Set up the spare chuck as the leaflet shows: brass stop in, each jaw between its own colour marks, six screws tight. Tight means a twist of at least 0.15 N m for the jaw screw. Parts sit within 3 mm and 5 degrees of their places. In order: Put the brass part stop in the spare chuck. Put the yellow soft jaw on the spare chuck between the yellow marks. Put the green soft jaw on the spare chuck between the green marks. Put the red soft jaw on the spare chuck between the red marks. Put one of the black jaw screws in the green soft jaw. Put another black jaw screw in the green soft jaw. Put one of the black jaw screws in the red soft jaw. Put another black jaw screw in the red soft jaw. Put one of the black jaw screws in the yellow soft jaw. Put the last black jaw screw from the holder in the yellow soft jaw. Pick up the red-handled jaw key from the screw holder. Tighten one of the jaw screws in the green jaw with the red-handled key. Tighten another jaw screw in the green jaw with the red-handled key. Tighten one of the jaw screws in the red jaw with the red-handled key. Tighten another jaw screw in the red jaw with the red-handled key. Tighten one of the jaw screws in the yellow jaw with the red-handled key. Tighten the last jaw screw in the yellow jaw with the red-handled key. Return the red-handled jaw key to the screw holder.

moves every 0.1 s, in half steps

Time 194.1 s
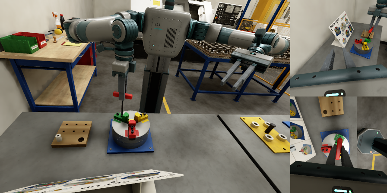C534 R484589377500600500516500599017e422537434 L583555364437554445435500576032e690529457

R498500501500488500500
R498496501500474500500
R498478501500464500500
R500458500500456500500e503462497
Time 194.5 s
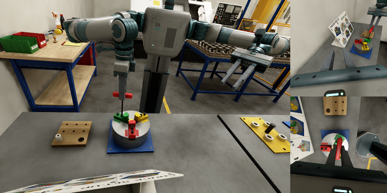C534 R484587377500600500501500600017e422536434 L582555364437554445435500576032e690529457

R501452497500432500500e507446492
R505460496500404500500
R507472492500382500500
R508478490500374500500
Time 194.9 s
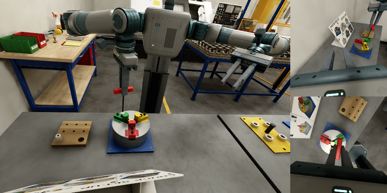C534 R485581375500600500447500585017e423529433 L583555364437554445435501576032e690529457

R509484487498372501500
R511488486497372499500
R511488486499372498500
R511490486500372500500
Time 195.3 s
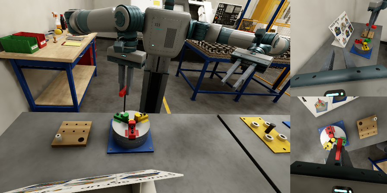C534 R487579373500600500406500534017e426527431 L583555364437554445435500576032e690529457

R513492485500372500500
R512494483498372501500
R512494483500372500500
R512496483500372500500
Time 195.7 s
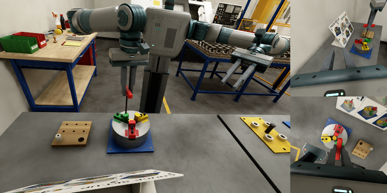C534 R490578369500600500413500451017e430526429 L583555364437554445435500576032e690529457

R513496485500372500500
R512498483499372498500
R510496484499372498500
R512498483500372500500
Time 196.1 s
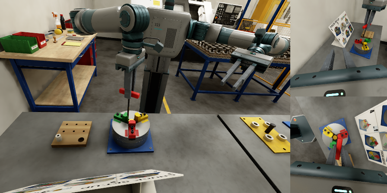C534 R492578366500600500471500404017e434525427 L583555364437554445435500576032e690529457

R513498485498372501500
R513500485498372501500
R511502486500372500500
R511504486500372500500
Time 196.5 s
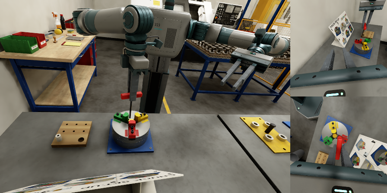C534 R495578363500600500546500411017e438525426 L583555364437554445435500576032e690529457

R511506486500372500500
R511508486500372500500
R509512487500370500500
R508516490500376500500
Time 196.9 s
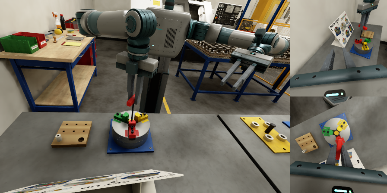C534 R497580360500600500595500468017e441525424 L583555364437554445435500576032e690529457

R506524493498396501500
R503528497498424501500
R500522500498456501500
R498512501
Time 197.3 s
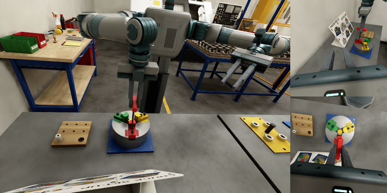C534 R498585359499600500599501510017e443527424 L583555364437554445435500576032e690529457

hold
hold
hold
R499500503501500497500
R499504503
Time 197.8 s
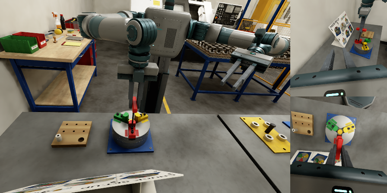C534 R498585359500600500599500511017e442527424 L583555364437554445435500576032e690529457

R497508503
R497512503
hold
hold
